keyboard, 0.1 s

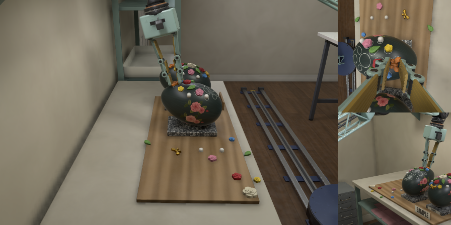R 16 362 1069, 24 97 -9, -96 25 13, 24. Base. Camera 1446, 0 43 90, 100 1 0

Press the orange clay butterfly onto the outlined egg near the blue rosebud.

> r1 z10
